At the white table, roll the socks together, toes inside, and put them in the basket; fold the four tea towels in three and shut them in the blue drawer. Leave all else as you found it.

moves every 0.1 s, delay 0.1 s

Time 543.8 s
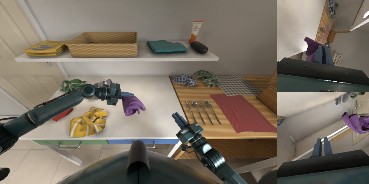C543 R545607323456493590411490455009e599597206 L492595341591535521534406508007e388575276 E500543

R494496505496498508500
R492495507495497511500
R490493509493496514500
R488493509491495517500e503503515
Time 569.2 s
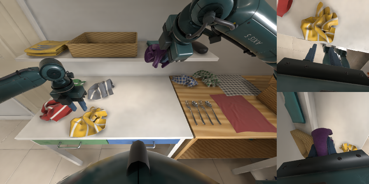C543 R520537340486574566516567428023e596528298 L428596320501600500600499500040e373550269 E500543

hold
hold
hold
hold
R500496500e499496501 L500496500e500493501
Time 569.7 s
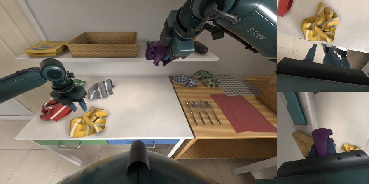C543 R521536340487574566514567427023e596527298 L429596320500600501600500500040e373550269 E500543

R500489500e499488501 L500489500e500485501
R500481500e499480500 L500481500e500479500
R500478500e499477500 L500477500e500478500
R500478500e500478500 L500478500e500478500
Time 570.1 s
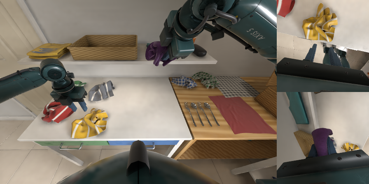C543 R521536340487574566514567427023e596528298 L429596320500600501600500500040e373551269 E500543

R500484500e500483500 L500485500e500483501
R500493500 L500493500
hold
hold
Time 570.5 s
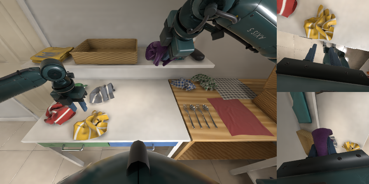C543 R521536340487574566514567427023e596526298 L429596320500600500600500500040e373549269 E500543

hold
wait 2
B501502500
B502507500
B504513500
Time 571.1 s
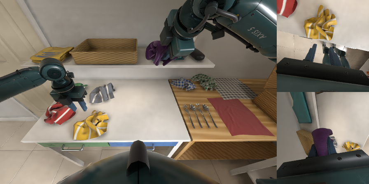C543 R521536340487574566514567427023e596526298 L429596320500600501600500500040e373549269 E500543

B506518500
B509523500
B510528501
B511532501
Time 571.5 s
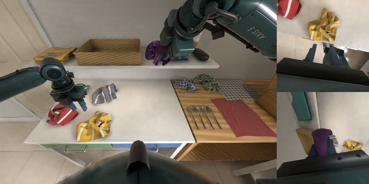C543 R521536340487574566514567427023e596526298 L429596320500600501600500500040e373549269 E500543

B512535500
B513536500
B513537500
B513537501
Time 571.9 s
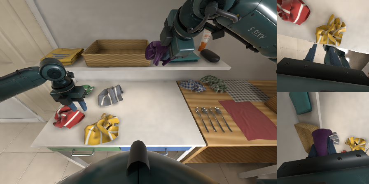C543 R521536340487574566514567427023e596526298 L429596320500600501600500500040e373549269 E500543

B513537501
B512535501
B511532500
B510528500
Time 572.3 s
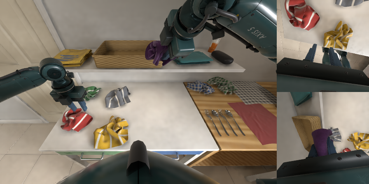C543 R521536340487574566514567427023e596526298 L429596320500600500600500500040e373549269 E500543

B509524500
B507520500
B505514500
B503508500
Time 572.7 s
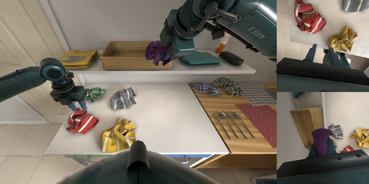C543 R521536340487574566514567427023e596526298 L429596320500600500600500500040e373549269 E500543

hold
hold
hold
hold
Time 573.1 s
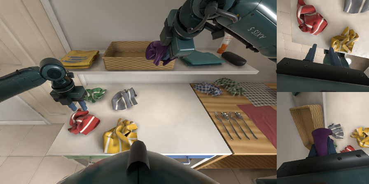C543 R521536340487574566514567427023e596526298 L429596320500600500600500500040e373549269 E500543

hold
hold
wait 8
R500499504500501500500
R500499509
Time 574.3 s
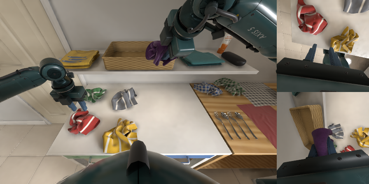C543 R521536340487574566514567427023e596526298 L429596320500600501600500500040e373549269 E500543

R500499517499502500500
R500498525499504500500
R500497529499505500500
R500497531499504500500
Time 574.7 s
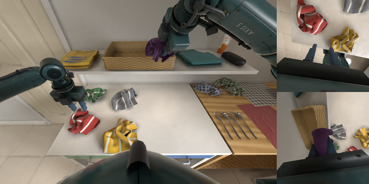C543 R521535349490575566511566426023e594526299 L429596320500600501600500500040e373549269 E500543

R500496531500504500500
R500497531500505500500
R500497530500505500500
R500497531499505500500
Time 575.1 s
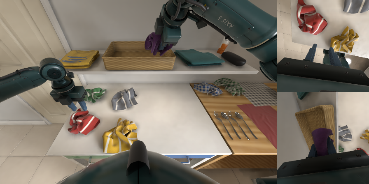C543 R521534362495576565506565425023e588525302 L429596320500600501600500500040e373549269 E500543

R500496531499504500500
R500497531500504500500
R500499531500504500500
R500501531500503500500
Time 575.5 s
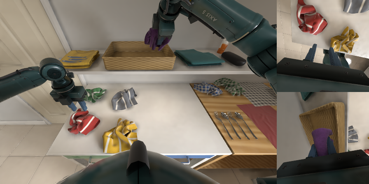C543 R521533375499577564502564423023e581523305 L429596320500600501600500500040e373549269 E500543

R500504530
R500507530
R500509530
R500509530
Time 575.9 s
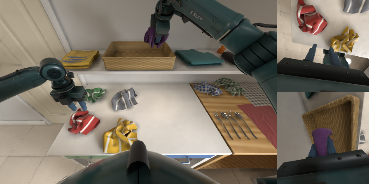C543 R520535388500577564501564423023e573523307 L429596320500600501600500500040e373549269 E500543

R500509530
R500509530
R499508529
R499507526
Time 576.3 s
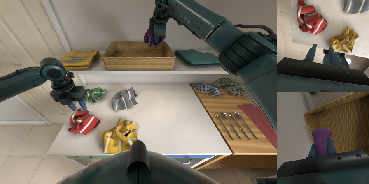C543 R521539400500577564501564423023e564523309 L429596320500600501600500500040e373549269 E500543

R499505520
R500503512
R500500506
hold
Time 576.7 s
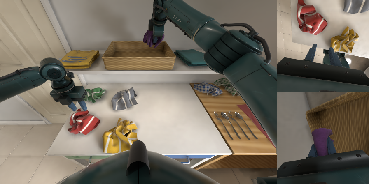C543 R520541407500577564501564423023e554522309 L429596320500600500600500500040e373549269 E500543

hold
hold
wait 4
R500502500
R500505501
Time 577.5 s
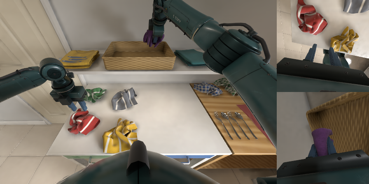C543 R520541408500577564501564423023e553522309 L429596320500600500600500500040e373549269 E500543

R500508503
R500511505
R500514505
R500515506
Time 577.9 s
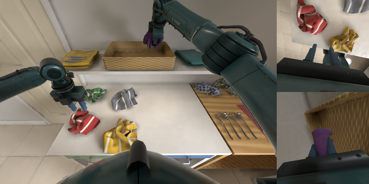C543 R520544409500577564500564423023e552524309 L429596320500600500600500500040e373549269 E500543

R500515506
R500515506
R500514505
R500513505
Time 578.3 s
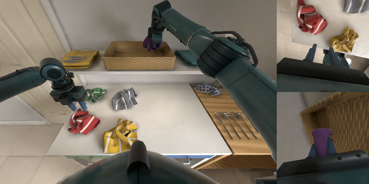C543 R520550411500577564501564423023e550526309 L429596320500600501600500500040e373549269 E500543

R500510503
R500506502
hold
hold
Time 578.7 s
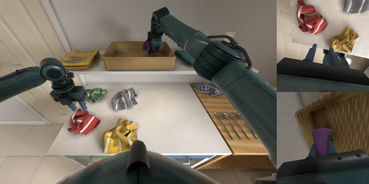C543 R520554413500577564500564423023e549528310 L429596320500600500600500500040e373549269 E500543

R500500500
R500500500
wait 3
R500501500
R500503499
R500505499
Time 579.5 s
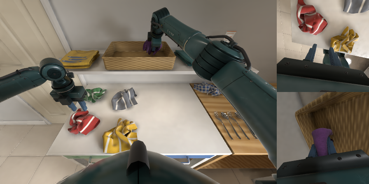C543 R520555413500577564500564423023e548528310 L429596320500600500600500500040e373549269 E500543

R501506499
R501505499500501501500
R501505498
R500505497
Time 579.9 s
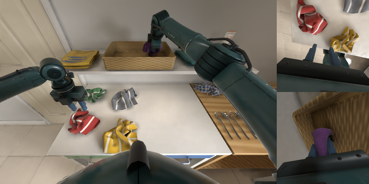C543 R520557413500577564500564423023e551530310 L429596320500600500600500500040e373549269 E500543

R500505497
R500505497499500500500
R500505496
R500504496
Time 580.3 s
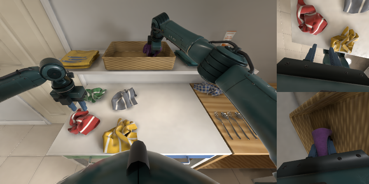C543 R521559412500577564500564423023e554532310 L429596320500600500600500500040e373549269 E500543

R500504496499500500500
R500504496
R500503497
R500502498
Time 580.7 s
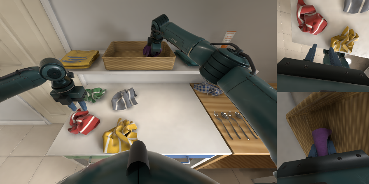C543 R520561410500577563500563423023e556533310 L429596320500600500600500500040e373549269 E500543

hold
hold
hold
R500500500
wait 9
R500500500500500500494
hold
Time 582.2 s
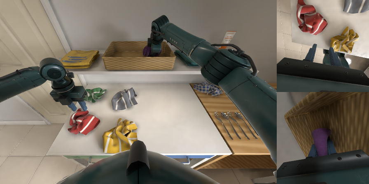C543 R520561409500577563500563423023e557533310 L429596320500600500600500500040e373549269 E500543

R500499500
hold
R500499500500500500511
R500499501
R500498501500500500518
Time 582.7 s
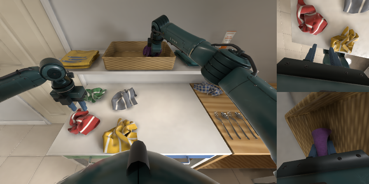C543 R520561409500577563500563423029e557533310 L429596320500600500600500500040e373549269 E500543

R500497502
R500496501500500500513
R500494499
R500493497500500500504
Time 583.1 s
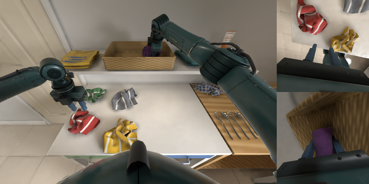C543 R520560410500577563500563423054e556532310 L429596320500600500600500500040e373549269 E500543

R501491496
R500491494499501500503
R500490494
R499490494500500500504
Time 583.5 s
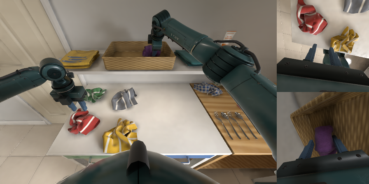C543 R521556408500578563500563422061e557531310 L429596320500600500600500500040e373549269 E500543

R500490494
R500490494
R501490493
R500490493
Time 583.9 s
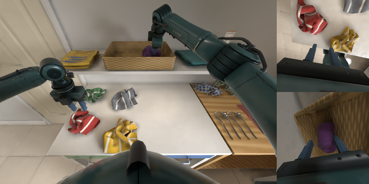C543 R521552406500578563500563422065e560529310 L429596320500600500600500500040e373549269 E500543

R500491494
R500491494500500500504
R500490493
R500490493
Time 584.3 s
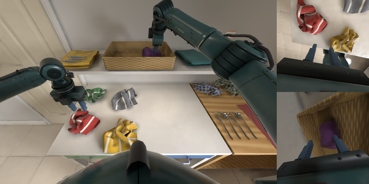C543 R521548403500578563500563422069e562528310 L429596320500600500600500500040e373549269 E500543

R500491494
R500492495
R500494496
R500497497
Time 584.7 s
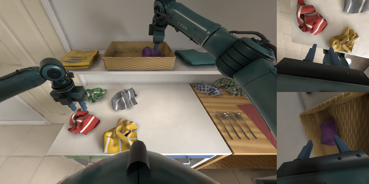C543 R521544400500577563500563423069e564526309 L429596320500600500600500500040e373549269 E500543

R500499499
hold
hold
hold
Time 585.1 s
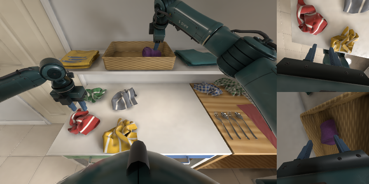C543 R521543400500578563500563422069e565526309 L429596320500600500600500500040e373549269 E500543

hold
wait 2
R500496496
R500490491
R500480484
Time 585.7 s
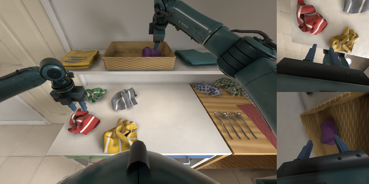C543 R521543399500578563500563422069e565526309 L429596320500600500600500500040e373549269 E500543

R500474477501499500500
R501473472500498500500
R503477470499496499500
R505488468497492497500
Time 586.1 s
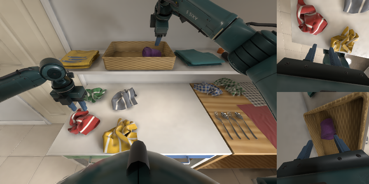C543 R521533390499577564501564423069e571522307 L429596320500600500600500500040e373549269 E500543

R508500467496488496500
R510506466495487495500
R510507466494486495500
R509507466494486495500
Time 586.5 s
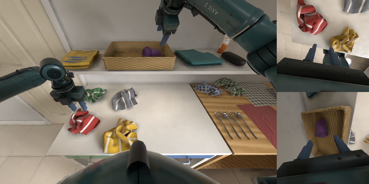C543 R524531376494580560516560422069e581522304 L429596320500600500600500500040e373549269 E500543

R509507466494486495500
R509507466494486495500
R509506467494486495500
R510506466494486495500
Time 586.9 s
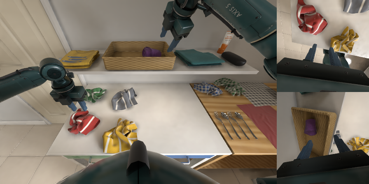C543 R528533362489584552536552423069e590524301 L429596320500600500600500500040e373549269 E500543

R510507466494485495500
R509506466495486495500e517500489
R509508468495486495500e519496486
R509516475494486495500e517497487
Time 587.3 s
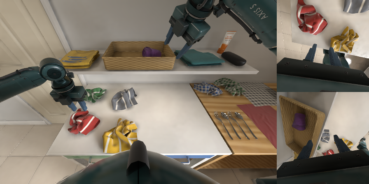C543 R532536348486589544555544429069e598526296 L429596320500600500600500500040e373549269 E500543

R510524484493487495500e513505491
R510529490492487494500e510510494
R510530491493487494500
R510530490493487495500
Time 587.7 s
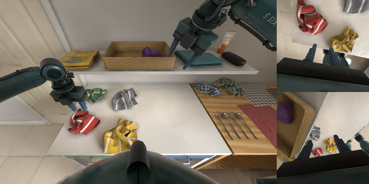C543 R536545340485593533571533438069e604527292 L429596320500600500600500500040e373549269 E500543

R510530489493487495500
R510530490493487495500
R509530490494487494500
R510529490494487494500
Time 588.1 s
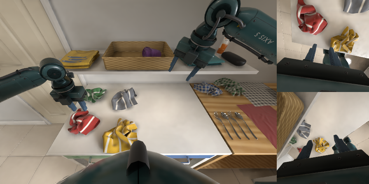C543 R540557336488597520584521450069e608532290 L429596320500600501600500500040e373549269 E500543

R510529490493487495500
R510530490493487495500
R510530491494487494500
R509528491494488494500
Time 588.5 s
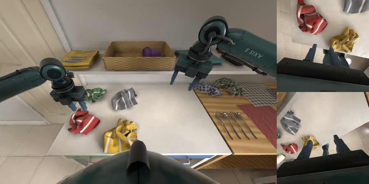C543 R544570332492599509593510466069e610537288 L429596320500600501600500500040e373549269 E500543

R508526491494489495500
R506519493496491497500
R505513495497494498500
R502506498
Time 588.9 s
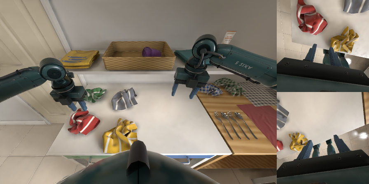C543 R548580328499600501598502481069e610541288 L429596320500600500600500500040e373549269 E500543

hold
hold
hold
R500502500 L500502500
R500508500e500507500 L500509500e500509500
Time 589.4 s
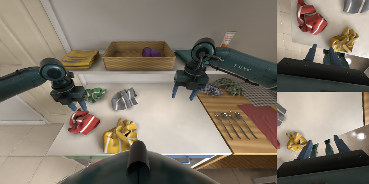C543 R548582328499600500599500483069e610542287 L429596320500600500600500500040e373549269 E500543

R500516500e500515500 L500516500e500517500
R500519500e500519500 L500519500e500520500
R500514500e500515500 L500514500e500515500
R500507500 L500508500
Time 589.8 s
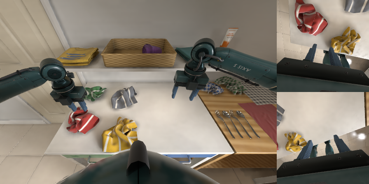C543 R548582328499600500599500483069e610542287 L429596320500600500600500500040e373549269 E500543

hold
R500500500
hold
hold
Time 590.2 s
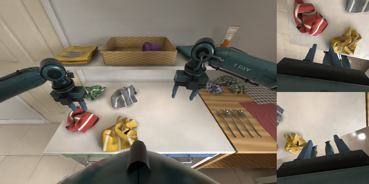C543 R548582328499600500599501483069e610542287 L429596320500600501600500500040e373549269 E500543

hold
B498496500
B495489500
B492482500
B489476500
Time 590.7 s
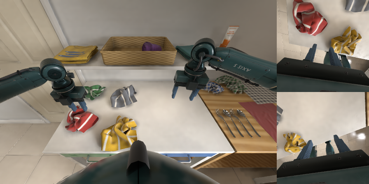C543 R548582327500600500599500483069e611542287 L429596320500600500600500500040e374549269 E500543

B487471500
B485467500
B484466500
B484466500
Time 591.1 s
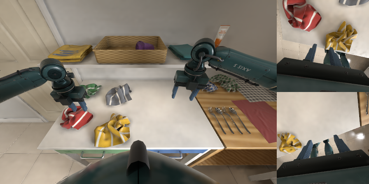C543 R548582328500600500599500483069e611542287 L429596320500600500600500500040e373549269 E500543

B485468500
B487472500
B490477500
B493483500
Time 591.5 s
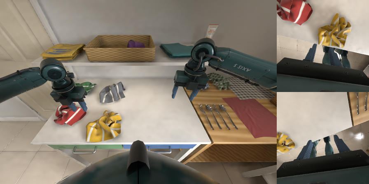C543 R548582328499600500599501483069e610542287 L429596320500600501600500500040e373549269 E500543

B496491500
hold
hold
hold
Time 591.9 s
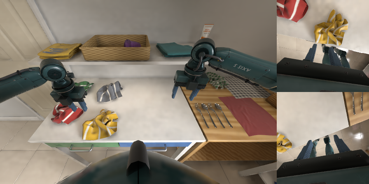C543 R548582328499600500599501483069e610542287 L429596320500600501600500500040e373549269 E500543

hold
hold
R495502500500498500500 L498500501500502500500
R489504500500494500497 L496500501500505500500
